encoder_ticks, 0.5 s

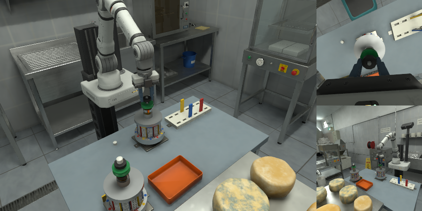R joints 7 18 104 0 58 -168, 548 -63 250, -1 0 -100, 32 95 0, 38. Torso joints 540. Base. Camera 1273 -574 777, -66 52 -54, 64 77 -4
2131,2254,3231,2048,2714,131,38,540,0,0,2048

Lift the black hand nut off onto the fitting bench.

2135,2229,3193,2049,2776,207,29,540,0,0,2048
